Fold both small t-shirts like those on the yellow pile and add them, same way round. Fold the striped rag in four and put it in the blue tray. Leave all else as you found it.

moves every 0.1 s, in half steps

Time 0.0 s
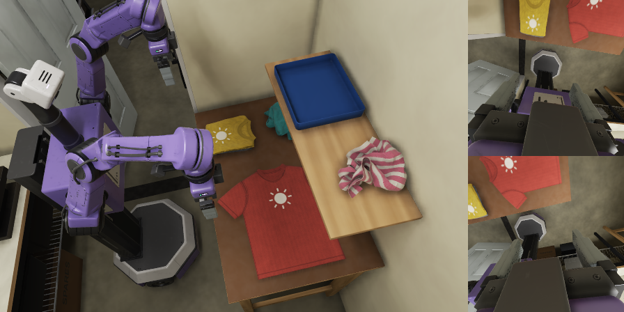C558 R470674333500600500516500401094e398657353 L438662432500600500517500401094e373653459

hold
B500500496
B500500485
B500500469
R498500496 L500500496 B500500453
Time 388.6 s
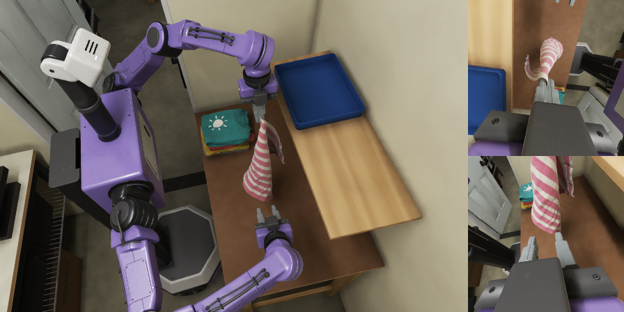C558 R506723343486554583599500517034e438696260 L504675393502599486401500484002e438645447

hold
hold
hold
hold
hold
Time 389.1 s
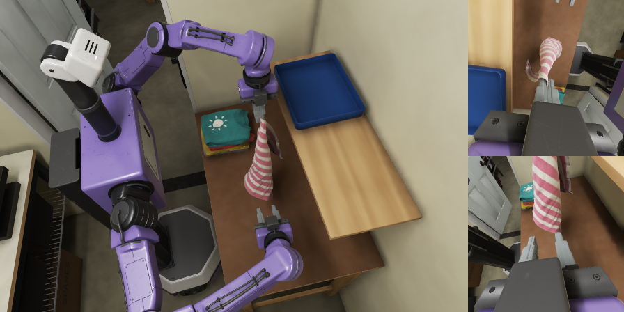C558 R506723343486554583599500517034e438696260 L504675393502599486401500484002e438645447

hold
hold
hold
hold
hold
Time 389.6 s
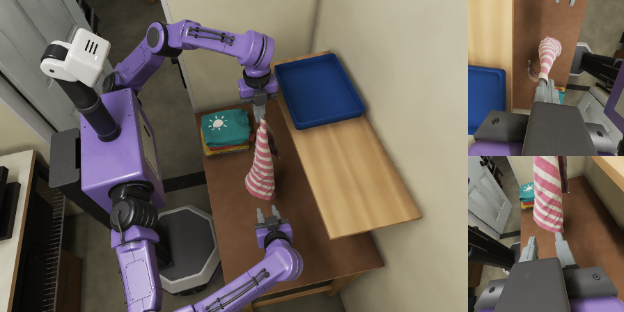C558 R506723343486554583599500517034e438696260 L504675393502599486401500484002e438645447

hold
hold
hold
hold
hold
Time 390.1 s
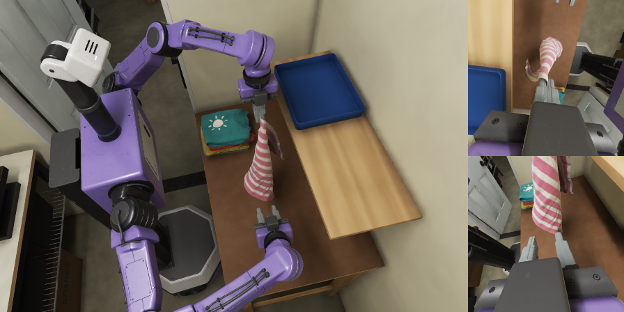C558 R506723343486554583599500517034e438696260 L504675393502599486401500484002e438645447

hold
hold
hold
hold
hold
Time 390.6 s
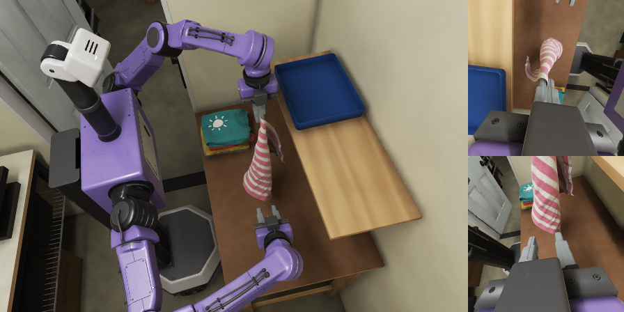C558 R506723343486554583599500517034e438696260 L504675393502599486401500484002e438645447

hold
hold
hold
hold
hold
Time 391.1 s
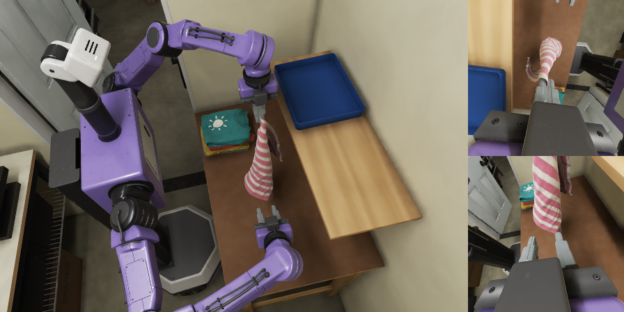C558 R506723343486554583599500517034e438696260 L504675393502599486401500484002e438645447

hold
hold
hold
hold
hold
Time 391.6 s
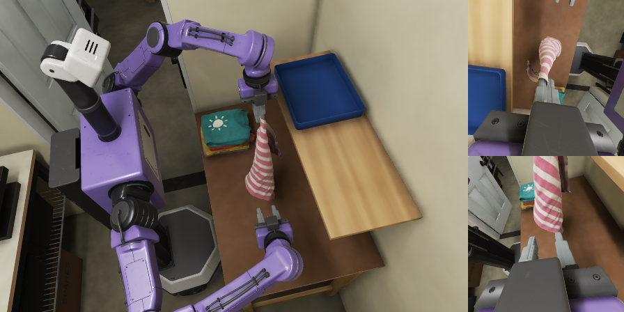C558 R506723343486554583599500517034e438696260 L504675393502599486401500484002e438645447

hold
hold
hold
hold
hold
hold
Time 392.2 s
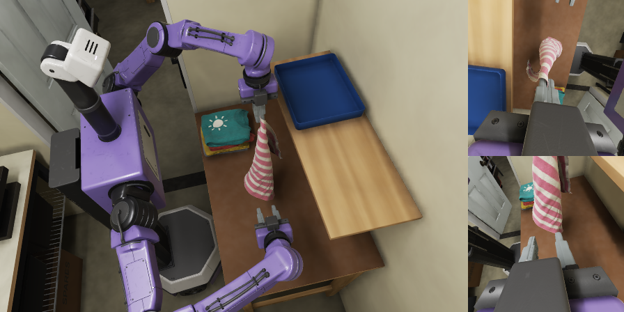C558 R506723343486554583599500517034e438696260 L504675393502599486401500484002e438645447

hold
hold
hold
hold
hold
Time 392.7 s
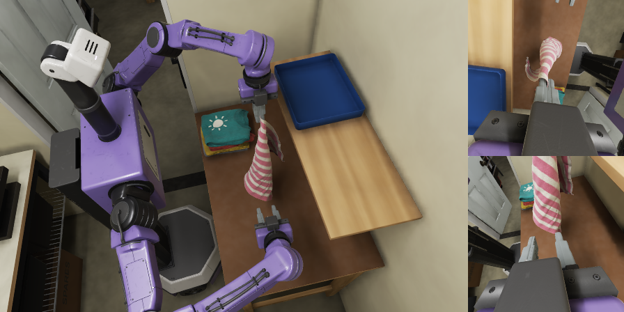C558 R506723343486554583599500517034e438696260 L504675393502599486401500484002e438645447

hold
hold
hold
hold
hold
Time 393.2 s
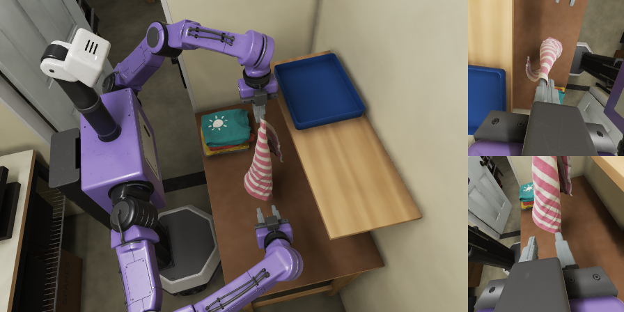C558 R506723343486554583599500517034e438696260 L504675393502599486401500484002e438645447

hold
hold
hold
hold
hold
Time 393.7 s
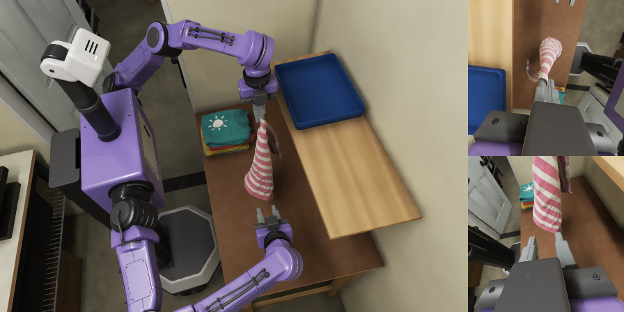C558 R506723343486554583599500517034e438696260 L504675393502599486401500484002e438645447

hold
hold
hold
R499500503502502499500 L496500500500502500500
R498502505503502501500 L493500499
R496504509504502500500 L487500500500504500500
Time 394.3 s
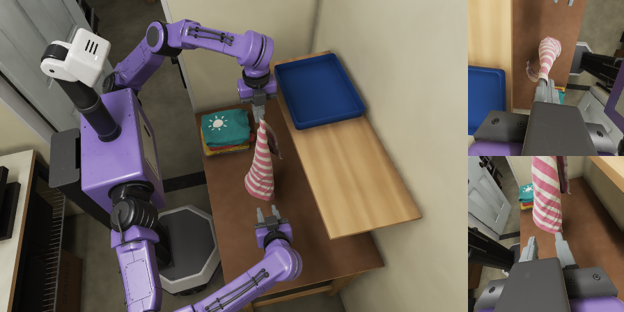C558 R506723343487553584599500516034e438696260 L503675393502599486401500485002e438645448

R494504510505504502500 L482500500500506500500
R495504512505504502500 L479500500499506498500
R497504511505504502500 L479500500501506497500
R498504513507504501500 L479500500501506497500
R498504513507504501500 L479500500500508500500
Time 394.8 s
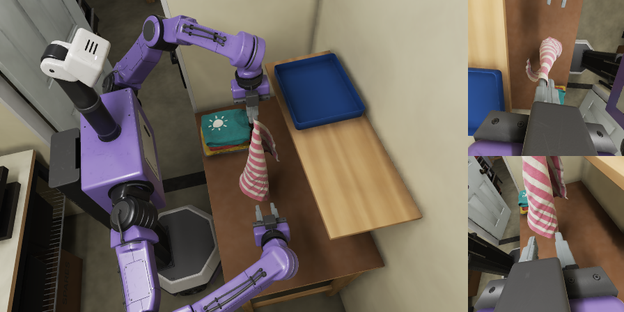C558 R505724346489548587599500513034e437697260 L499676393503599487401502490002e435643452

R495504512507504501500 L481500499500506500500
R495504512504504500500 L481500499500506500500
R495504512504504500500 L481500499500506500500
R498504513505504502500 L479498500500508500500
R496504514507504501500 L481498499e497498515
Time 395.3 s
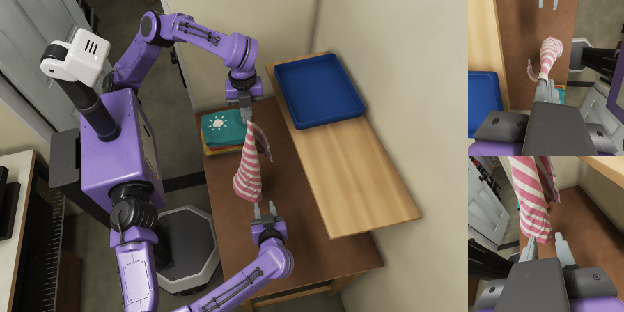C558 R504725348491545589600500510034e435697259 L495676392502599486400502495002e433641454

R495504516 L483500498500506500500
R493504517504502500500 L486500499500506500500
R494504519504502500500 L487500500500506500500
R494504519504502500500 L487500500500506500500
R494502519504502500500 L486500499500506500500
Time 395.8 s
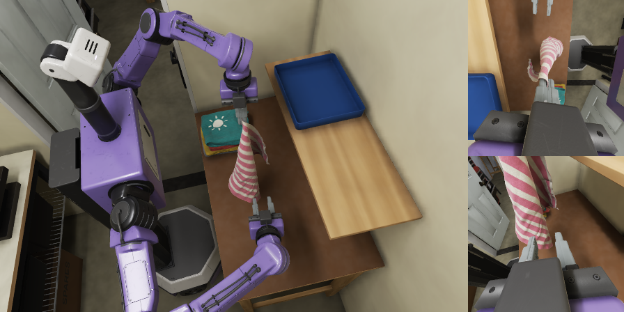C558 R503726352493541591600500508034e435697259 L492676392502599486400502500002e433641457

R493502517503502501500 L486500499499506498500
R493502517504502500500 L486498499499506498500
R494502519504502500500 L486500499
R494502519504502500500 L486500499502506499500
R494502519503502501500 L486500499
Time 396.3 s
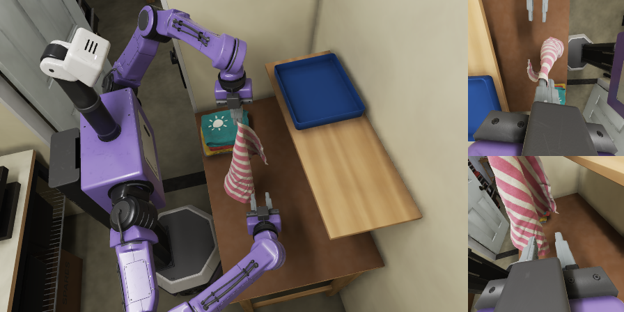C558 R502727356494538592600500506034e435697259 L488676391503599486400503504002e431640459

R493504517504502500500 L486500499500506500500
R494504519504502500500 L487500500500506500500
R494502519504502500500 L487500500500506500500
R494502519503502501500 L487498500500506500500
R495502516503502501500 L487498498
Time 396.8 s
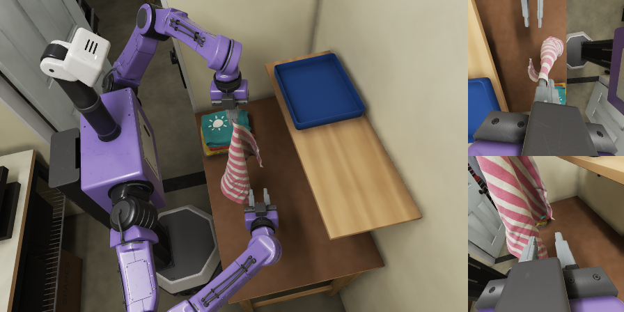C558 R501728360495536593600500505034e436697260 L486676391502599486400503508002e430639460

R494502514503502501500 L487500498500504500500
R497500511504502500500 L490500498500504500500
R498500508
hold
hold
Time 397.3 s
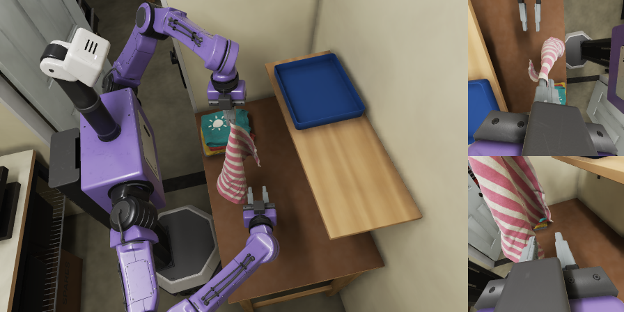C558 R500728362496534594600500504034e436697260 L484676391502599486401503510002e430639461

hold
hold
hold
hold
hold
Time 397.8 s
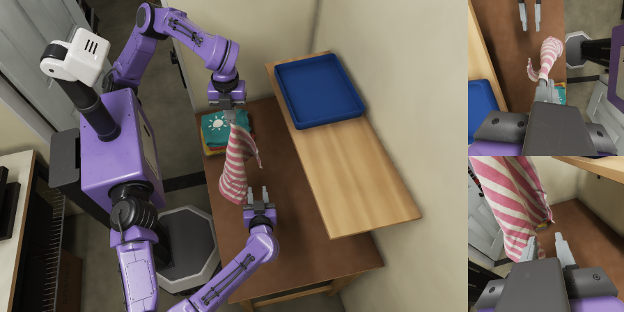C558 R500728362496534594600500504034e436697260 L484676391502599486401503510002e430639461

R500500500
hold
hold
hold
hold
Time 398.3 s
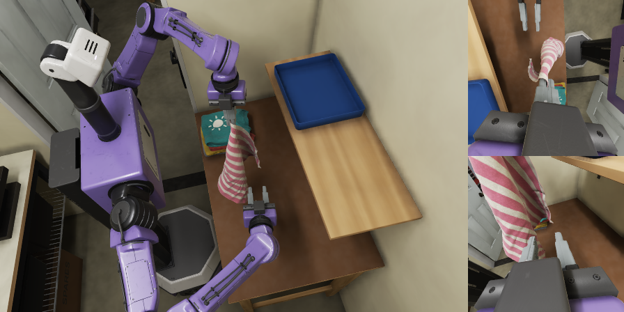C558 R500728362496534594600500504034e436697260 L484676391502599486401503510002e430639461

hold
hold
hold
hold
hold
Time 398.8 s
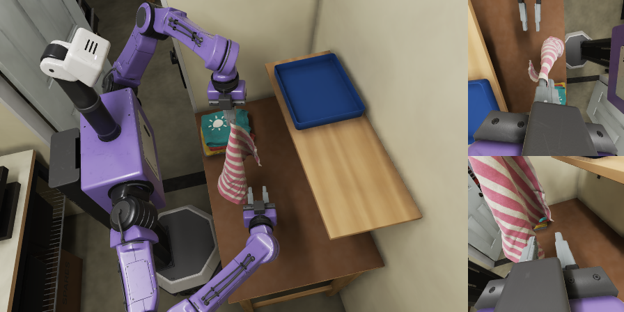C558 R500728362496534594600500504034e436697260 L484676391502599486401503510002e430639461

hold
hold
hold
hold
hold
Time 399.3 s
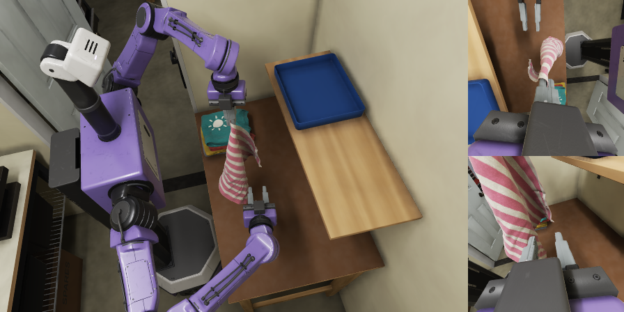C558 R500728362496534594600500504034e436697260 L484676391502599486401503510002e430639461

hold
hold
hold
hold
hold
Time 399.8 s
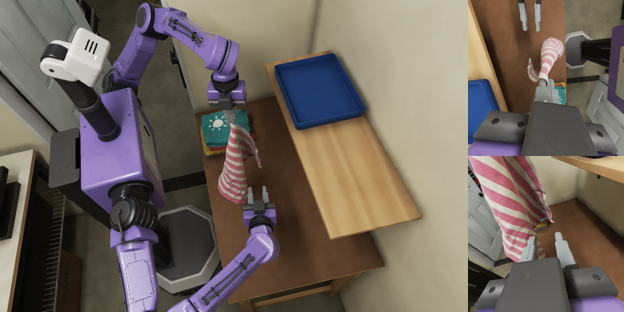C558 R500728362496534594600500504034e436697260 L484676391502599486401503510002e430639461

hold
hold
hold
R502502508500498500500
R505506518500494500500
R509512529498488501500
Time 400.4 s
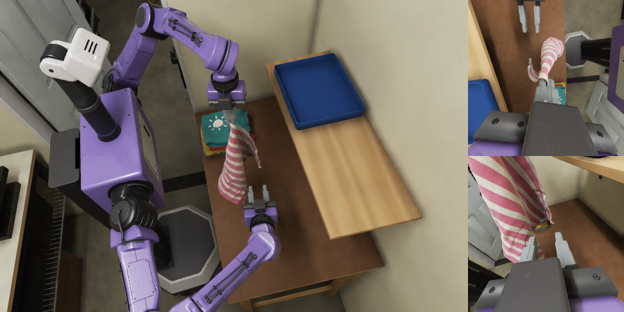C558 R501728364494534594600500506034e438697260 L484676391502599486401503510002e430639461

R514516538498486501500
R516516543500484500500
R516516543500484500500
R515516544499484498500
R514516543499484498500e563492537
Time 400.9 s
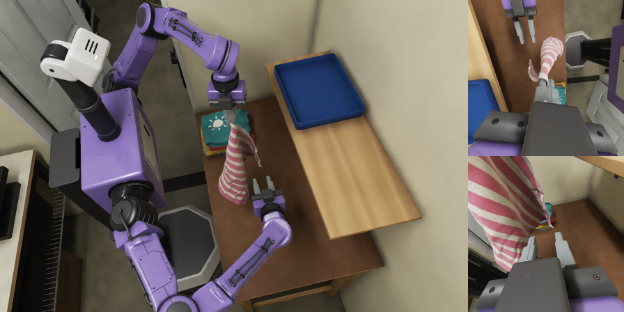C558 R504732374482534592598500519034e453692267 L484676391502599486401503510002e430639461

R515516544500484500500
R514518543500484500500
R511516542500486500500
R505514538500490500500
R499512537
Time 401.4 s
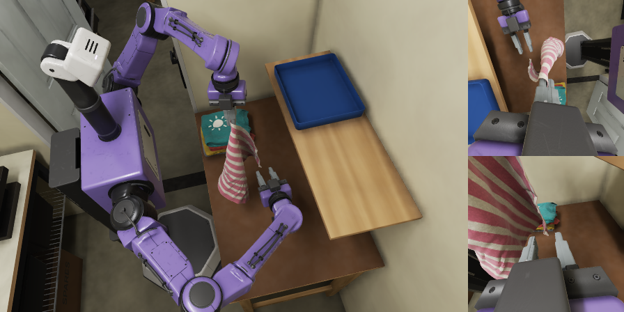C558 R506736383472534590596500530034e465691276 L484676391502599486401503510002e430639461

R493514533
R490512532
R489512531
R489512531
R489512531
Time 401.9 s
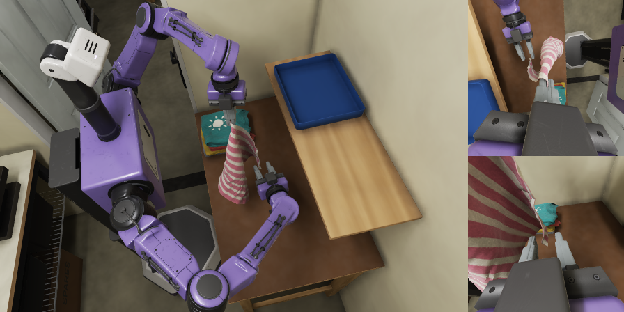C558 R505738390472534590596500530034e469691280 L484676391502599486401503510002e430639461

R490512532
R490512532499500498497
R492510527
R492508520
hold
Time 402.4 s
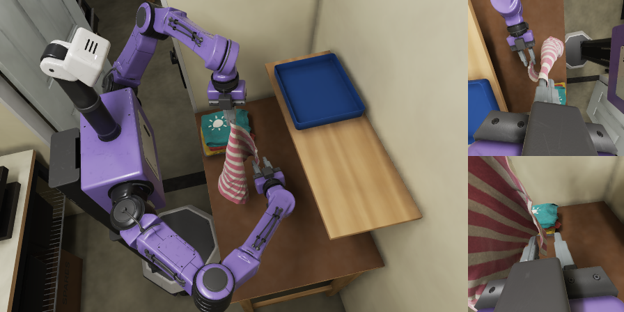C558 R502741396472535590596500530031e472692283 L484676391502599486401503510002e430639461

hold
hold
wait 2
R497500499500500500483
R496500500500500500469
R495500498
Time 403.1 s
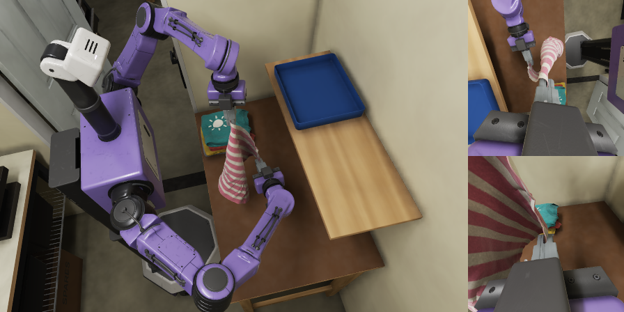C558 R502741396472535590596500530002e472692283 L484676391502599486401503510002e430639461

hold
hold
hold
hold
hold
hold
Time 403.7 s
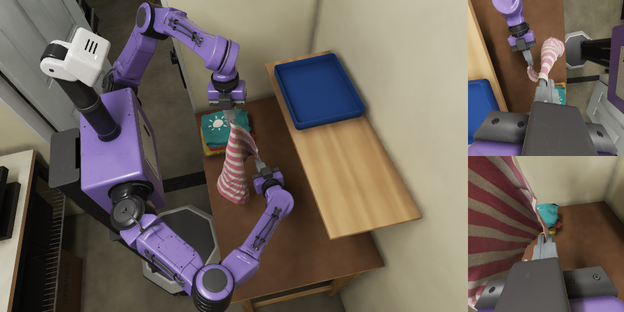C558 R502741396472535590596500530002e472692283 L484676391502599486401503510002e430639461

hold
hold
R499496494497500499500 L499502503
R499494485495500498500 L499504507502498499500
R499492473490502498500 L498508513
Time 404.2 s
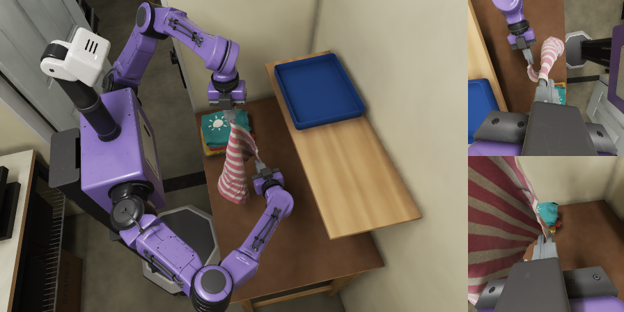C558 R502741394473537589596500529002e471691282 L484676392502599487400503509002e430639461

R498490467487502498500 L496510518502496499500
R499488460485502497500 L495512521503496501500
R497488461484502495500 L495512521503496501500
R498488458484502495500 L497514520503496501500
R499488460485502497500 L497514520503496501500
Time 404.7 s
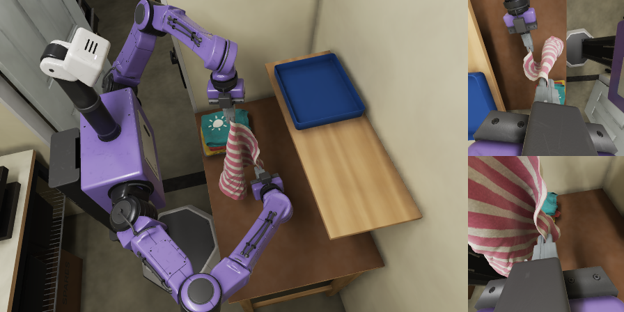C558 R501738386476547585596500527002e466687277 L483679396502599489400503506002e428639465

R500488457485502497500 L497514520503496501500
R498488458485502497500 L497512520503496501500
R498486458484502495500 L497512520503496501500e500506516
R499488460484502495500 L497512520503496501500
R499486460484502495500 L496514518503496501500
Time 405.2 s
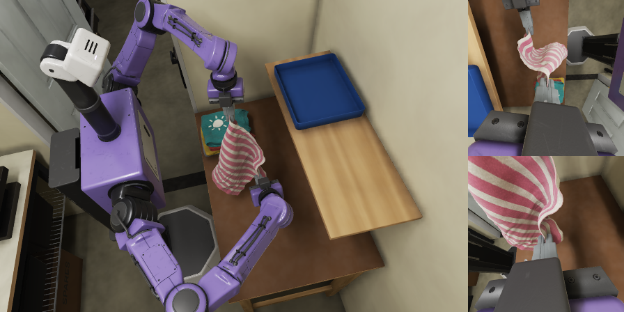C558 R501735376479558579597500525002e459685271 L483682400502600491400502503002e428639468

R499486460485502497500 L497514520503496501500
R495482462482502496500 L497518520503494501500
R493480465478502496500 L496522518503494501500
R489476467475502495500 L496524518503494501500
R490474469475502495500 L496524518503496501500
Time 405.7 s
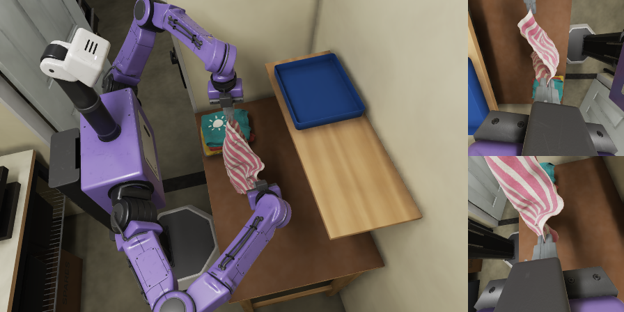C558 R500731368482569570597501524002e454684268 L482686404502600493400502499002e427640472

R489474467477502494500 L497524520503496501500
R489476467477502494500 L497524520503494501500
R489476467477502494500 L497524520503494501500
R491476466475502495500 L498524517503494501500
R491474466475502495500 L498524517503494501500
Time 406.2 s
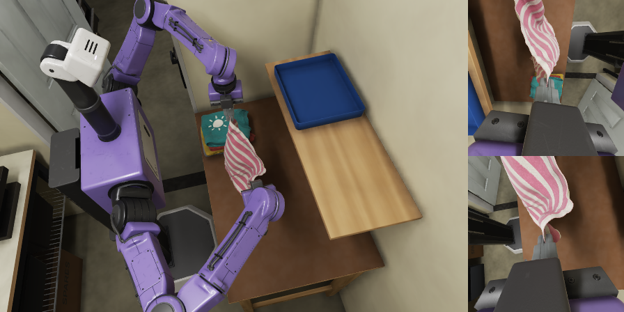C558 R498726361487581557598501522002e450683266 L481692408502600495400502495002e426640475

R491474466475502495500 L498524517503494501500
R490474469477502494500 L496524518503494501500
R490474469477502494500 L495524516503496501500
R490474476475502495500 L498524513503496501500e504510512
R491476482475502495500 L499522507503496501500
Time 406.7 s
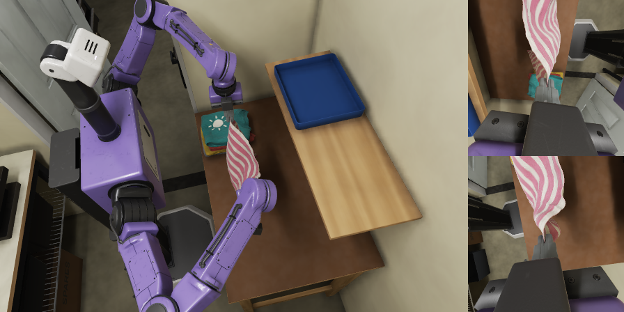C558 R496719353492592539598500520002e449681266 L481698412501600497400501491002e425641477

R492476489475502495500 L500522504501494502500
R492476489475502495500 L500522504
R490476490475502495500 L500522504502496499500
R490476490475502495500e511468517 L498522505502496499500
R490476490476502497500 L497522504503496501500
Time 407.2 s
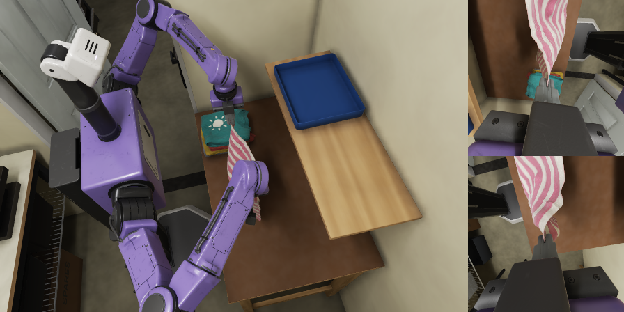C558 R494714351496598520598500518002e451673269 L481703413501600498401501487002e426643478

R492476489476502497500 L499522503503496501500
R492474489476502497500 L499522503503496501500
R492476489478502496500 L499520503
R492478489480502497500 L499518503500496500500
R494484492485502497500 L499512503500496500500
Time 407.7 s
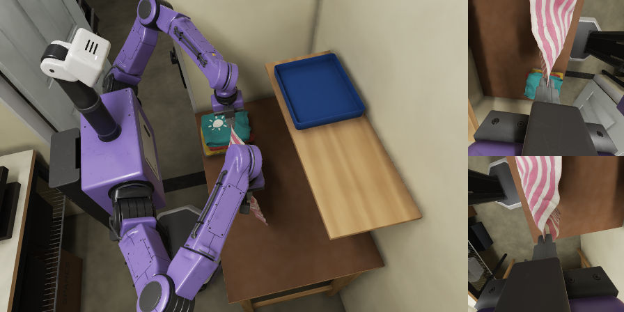C558 R492709348499600503599501517002e452665273 L481708414501600500401501485002e427643478

R495490496 L499508503
R499496498
hold
hold
hold
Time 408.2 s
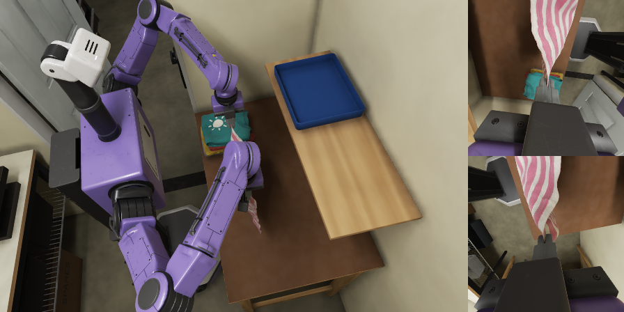C558 R492708348500600500599500517002e452663274 L481708414501600500401501484002e427644478

hold
hold
hold
hold
hold
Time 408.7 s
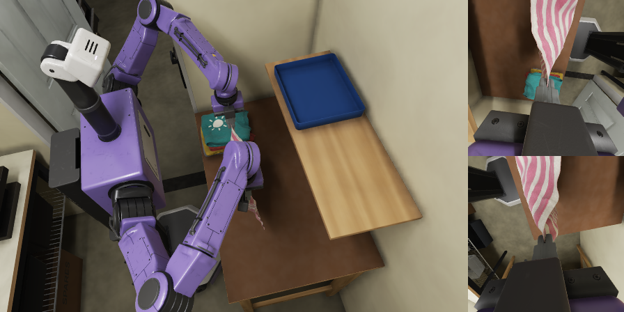C558 R492708348500600500599500517002e452663274 L481708414501600500401501484002e427644478

hold
hold
hold
hold
hold
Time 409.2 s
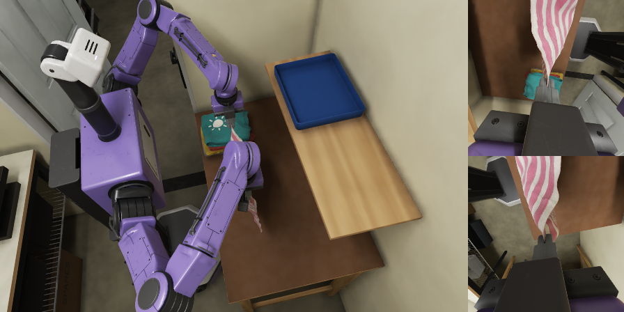C558 R492708348500600501599500517002e452663274 L481708414501600500401501484002e427644478

hold
hold
hold
hold
hold
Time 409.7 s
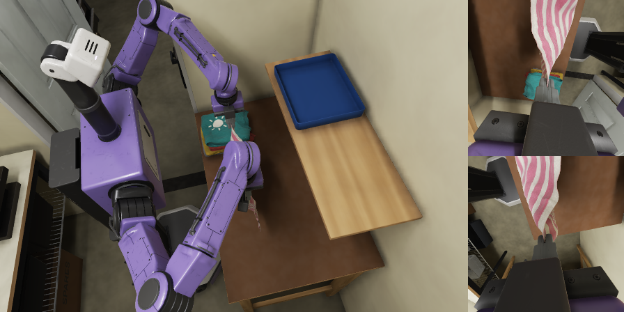C558 R492708348500600501599500517002e452663274 L481708414501600500401501484002e427644478

hold
hold
hold
hold
hold
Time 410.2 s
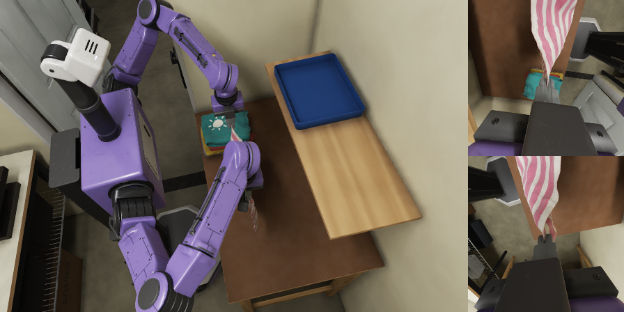C558 R492708348500600501599500517002e452663274 L481708414501600500401501484002e427644478

hold
hold
hold
hold
hold
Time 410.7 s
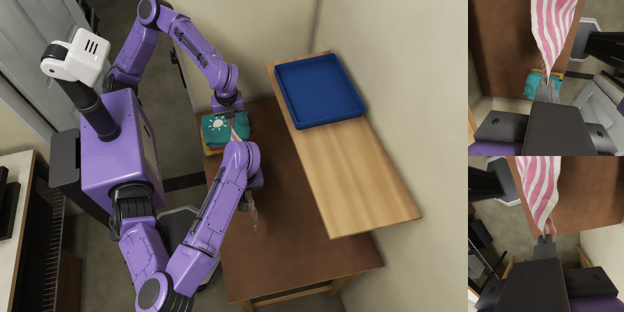C558 R492708348500600501599500517002e452663274 L481708414501600500401501484002e427644478

hold
hold
hold
hold
hold
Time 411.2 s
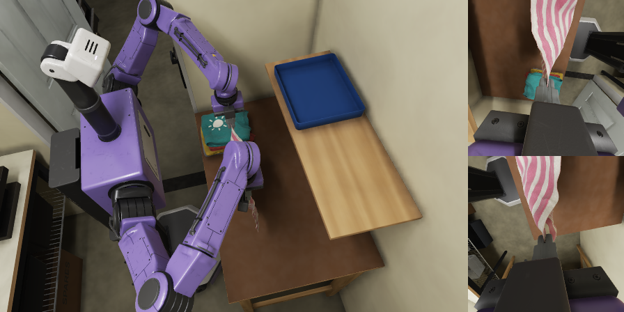C558 R492708348500600501599500517002e452663274 L481708414501600500401501484002e427644478

hold
hold
hold
hold
hold
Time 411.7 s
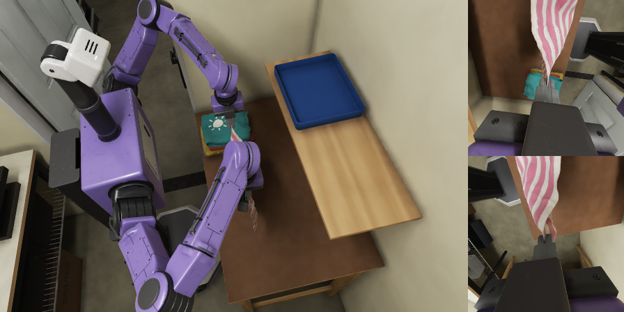C558 R492708348500600501599500517002e452663274 L481708414501600500401501484002e427644478

hold
hold
hold
hold
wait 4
R499500498 L499500503
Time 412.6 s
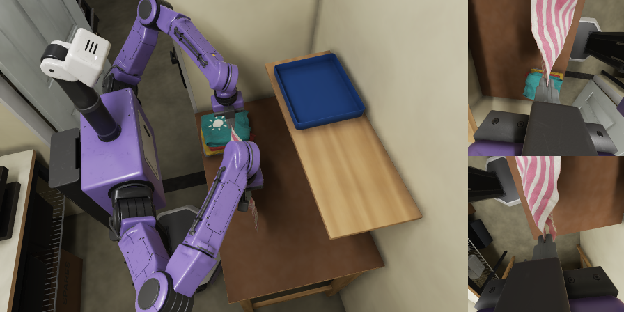C558 R492708348500600501599500517002e452663274 L481708414501600500401501484002e427644478

R500500496
R499500494 L498498505
R499500494497500499500 L498498505501500502500
R499500494 L498498508
R501500493
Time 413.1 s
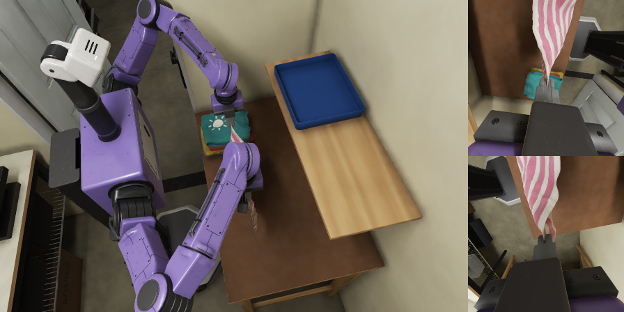C558 R491708347500600500599500517002e452664274 L481708415500600500401500484002e427644479

R501500493500502500500 L498500508
R501500493
L498500505
hold
hold
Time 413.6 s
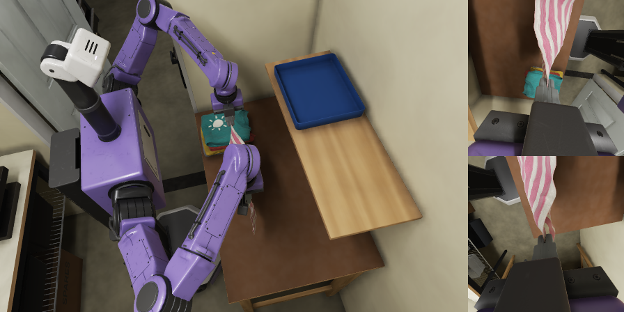C558 R492708345500600500599500516002e451665273 L480708416500600500401500484002e426644480

hold
hold
hold
hold
hold
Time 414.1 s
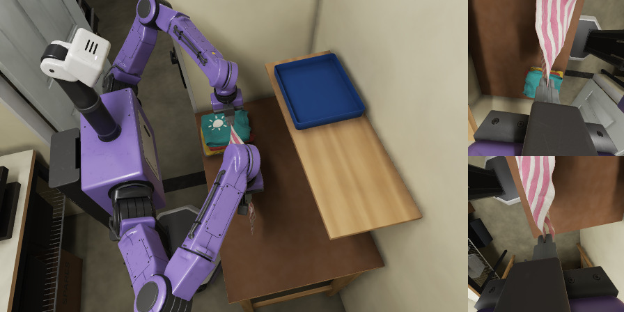C558 R492708345500600500599500516002e451665273 L480708416500600500401500484002e426644480

hold
hold
hold
hold
hold
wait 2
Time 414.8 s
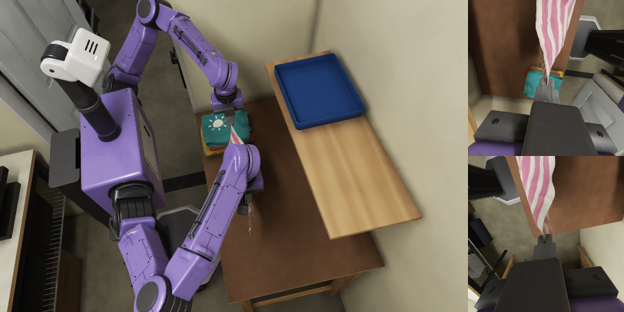C558 R492708345500600500599500516002e451665273 L480708416500600500401500484002e426644480

R496508497 L496506500
R494516497 L492514502
R489526492 L488526502
R486532491 L484534504
R484538491 L482538505e504512516
